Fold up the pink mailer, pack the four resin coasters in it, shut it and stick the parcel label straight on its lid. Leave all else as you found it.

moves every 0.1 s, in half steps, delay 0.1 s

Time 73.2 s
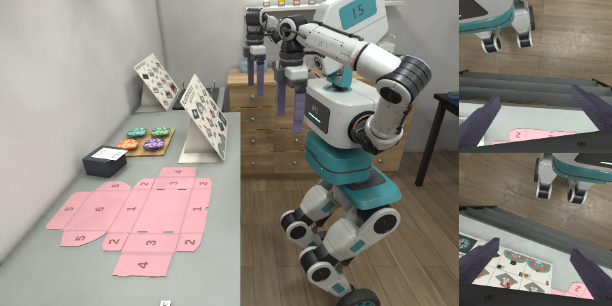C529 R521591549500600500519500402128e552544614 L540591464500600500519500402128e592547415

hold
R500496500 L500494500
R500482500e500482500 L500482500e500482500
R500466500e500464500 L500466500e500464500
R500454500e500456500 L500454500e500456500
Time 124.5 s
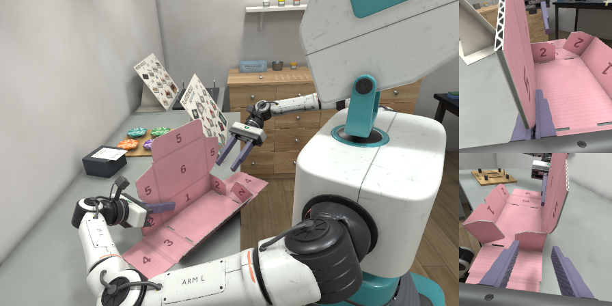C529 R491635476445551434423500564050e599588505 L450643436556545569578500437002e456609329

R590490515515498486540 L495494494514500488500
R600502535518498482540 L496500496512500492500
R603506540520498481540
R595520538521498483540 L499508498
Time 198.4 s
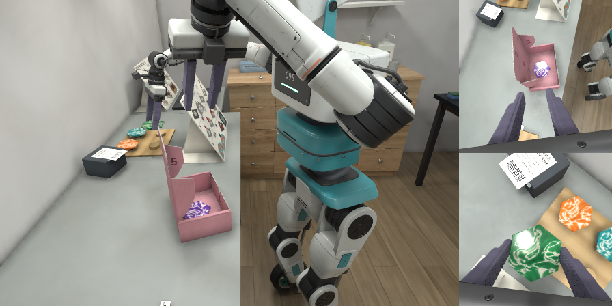C529 R412621540478597488452500588086e491550590 L482552401478590537593509535038e550540354

R513460400
R513460400
R511460401
R512460403e470464444
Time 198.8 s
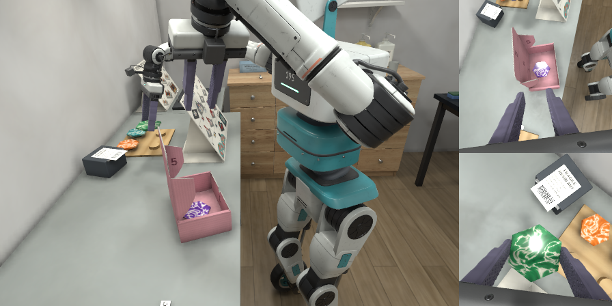C529 R415613519477597489453499588086e484544581 L482552401478590537593509535038e550540354

R514458402e472462440
R516458403498502501500e474470439
R533464410e483472448
R555470426499504498500e493470463
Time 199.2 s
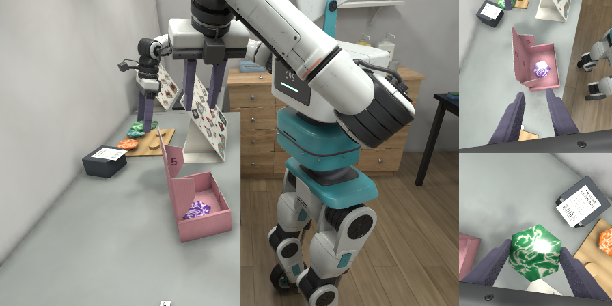C529 R419604497477597489454500589086e477537568 L482552401478590537593509535038e550540354

R580478458499506498500
R598492489499508498500
R605502513499508498500
R606506521499508498500
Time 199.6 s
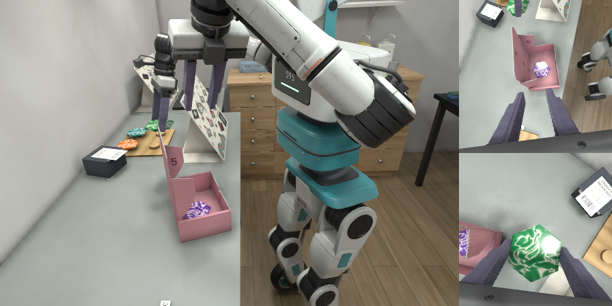C529 R437601490477597489458500591086e478532566 L482552401478590537593509535038e550540354

R606510514501508497500e523490529
R605516504501508497500
R593528476501506497500
R577538448501506497500
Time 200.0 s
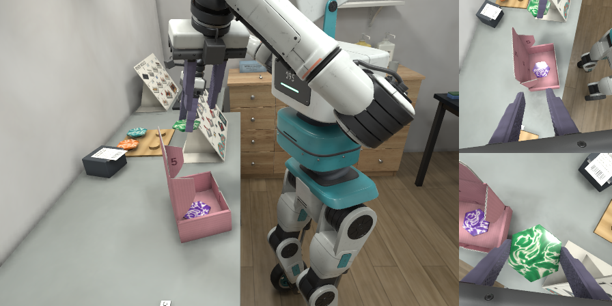C529 R459603491476597491464500593086e483530572 L482552401478590537593509535038e550540354

R556546425
R539548413500502500500e463486395
R531548411497502499500e470494390
R529548410497502499500e475504387
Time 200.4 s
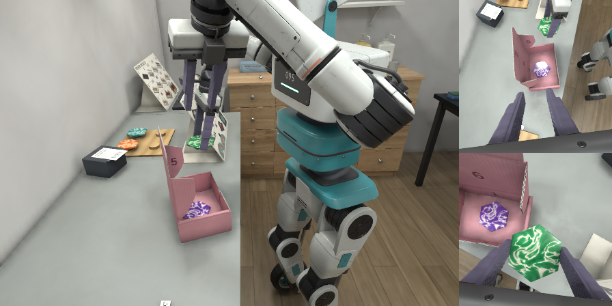C529 R471613475477597493466499594086e476527554 L482552401478590537593509535038e550540354

R520548405498502501500e480514387
R508548404498502501500e488524390
R492546403e493532401
R479548408498500501500
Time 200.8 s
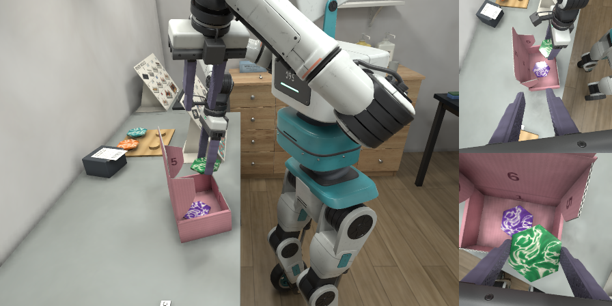C529 R474624454477597493468499595086e472529529 L482552401478590537593509535038e550540354

R469562428
R464580451497500504500
R463588471
R469586487
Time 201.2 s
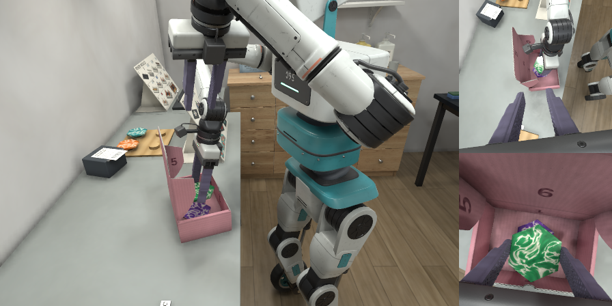C529 R469639440476597493468499595086e471540513 L482552401478590537593509535038e550540354

R480564496
R491540500
R496518502
R498506501
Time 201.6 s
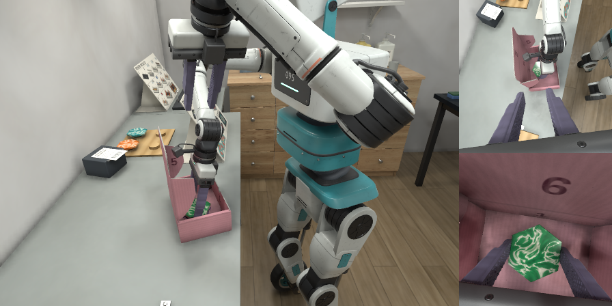C529 R465651439475597492468500595086e470549509 L482552401478590537593509535038e550540354

hold
hold
R500500500500500500517
hold
hold
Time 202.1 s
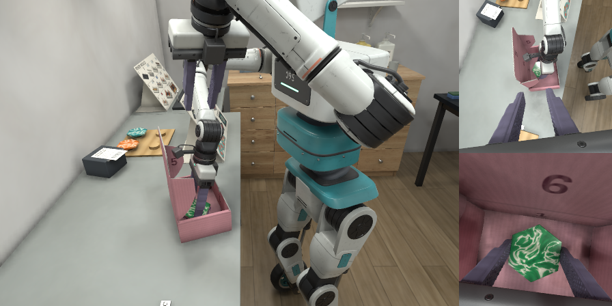C529 R465652439475597492468500595087e470550509 L482552401478590537593509535038e550540354

hold
R501494502
R504466503e502474508
R509436504e504454513
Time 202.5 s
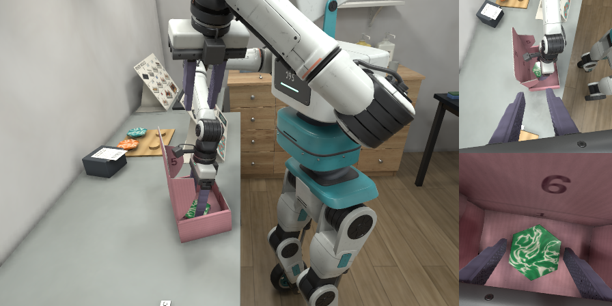C529 R465650439475597492468500595103e470549509 L482552401478590537593509535038e550540354

R521426507
R534430510
R540434513
R539438521501500497500
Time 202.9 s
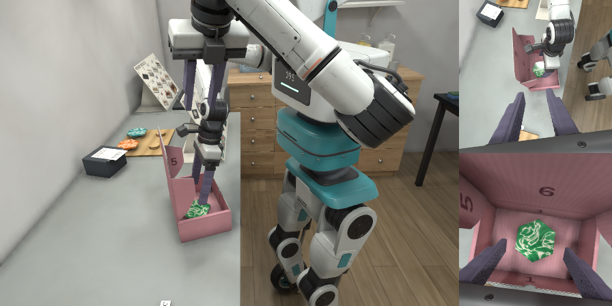C529 R471635441475596492468500595103e471539512 L482552401478590537593509535038e550540354

R525448550501498497500
R510460582
R503466597e501468596
R501466596502500499509e507472599
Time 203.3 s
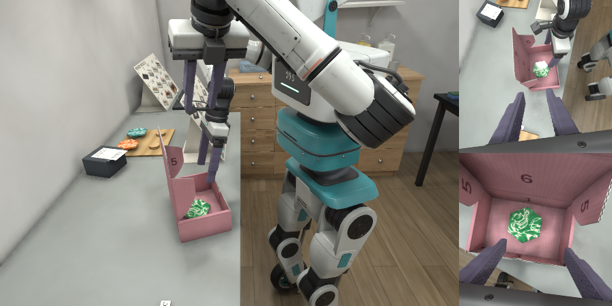C529 R475624454476597491467500595103e471531524 L482552401478590537593509535038e550540354

R490462588502504499500e513478594
R477456579503512501500
R470452573503516501500
R469454572503516501500
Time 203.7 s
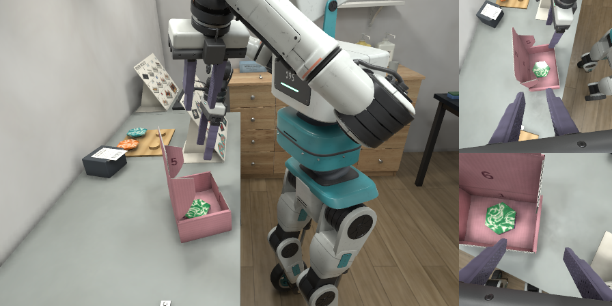C529 R472615472475597493473500596110e474526545 L482552401478590537593509535038e550540354

R469454572501516502500
R469452572502518504500
R470452571502518504500e536494567
R465456564502518504500
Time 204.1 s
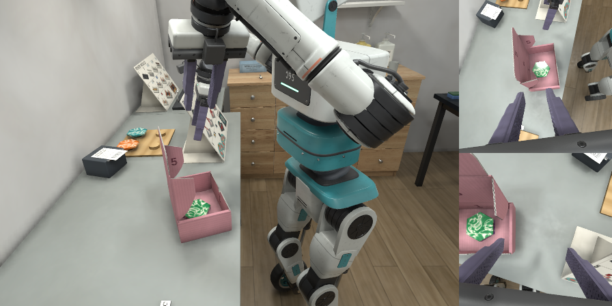C529 R466604488473596496485500599112e480525562 L482552401478590537593509535038e550540354

R437472531502522504500
R406490495502530504500
R391502478503532505500
R390502477503532505500e472494436
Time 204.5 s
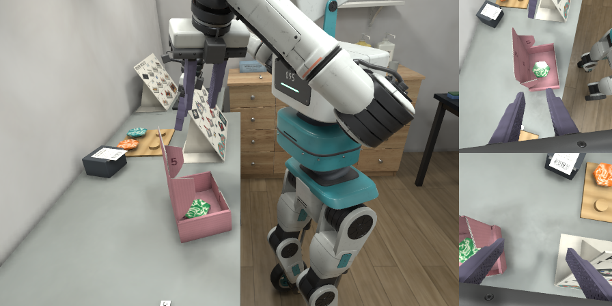C529 R450599493470595502504499600112e482525566 L482552401478590537593509535038e550540354

R390500481501532506500e474496435
R390504486499532507500e476504438
R394514506499530507500
R401522529501526506500
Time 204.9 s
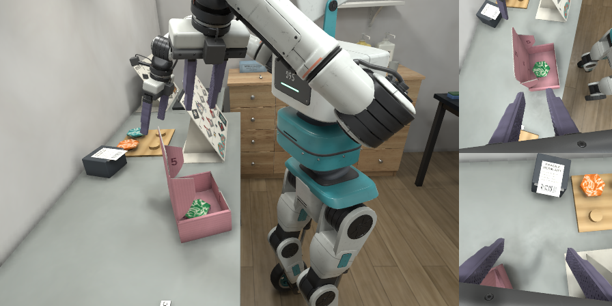C529 R426600489469594510528499596112e476525553 L482552401478590537593509535038e550540354

R417530557501518506500
R433536576500512504500
R443540587499508503500
R446542589499506503500
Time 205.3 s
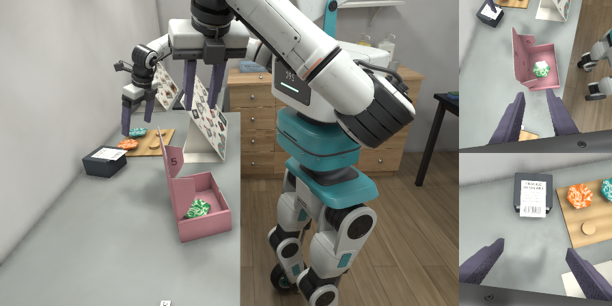C529 R410607503469594515540499592112e474531552 L482552401478590537593509535038e550540354

R448542588500506504500
R450542588502506504500
R450540588501506502500e500542531
R449540590501508502500e500542527
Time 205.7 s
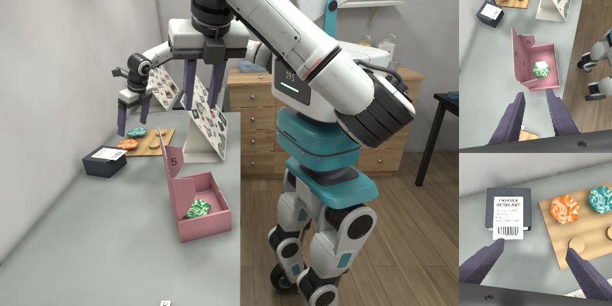C529 R398616522468593517544499590112e474538561 L482552401478590537593509535038e550540354

R449540590499508503500e500530518
R450538588499506503500
R451540589501506502500
R453538584501508502500
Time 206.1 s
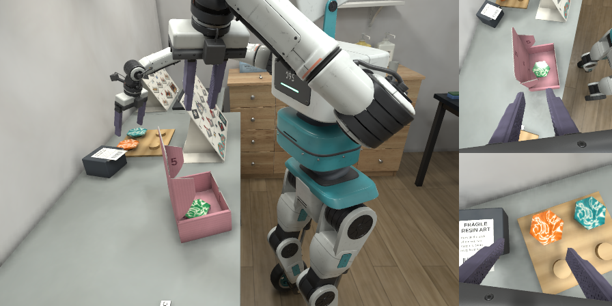C529 R387625542468593518549500587112e474546565 L482552401478590537593509535038e550540354

R470524551
hold
R499498498
hold
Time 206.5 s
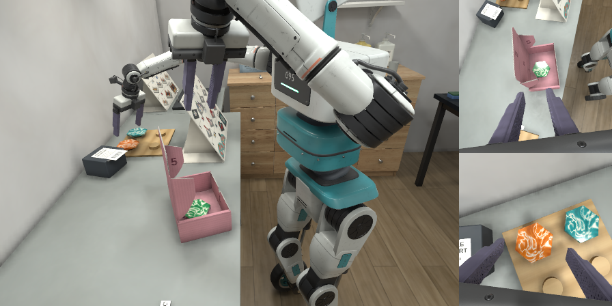C529 R382629551468593519551500586112e472551564 L482552401478590537593509535038e550540354

R498506501
R491534504
R486564507
R484572508501498502500
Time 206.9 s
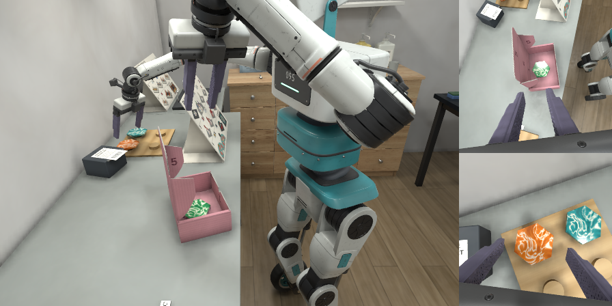C529 R381634552468593519551500586112e472552563 L482552401478590537593509535038e550540354

R485562510
R487550509
R489540505
R494524501
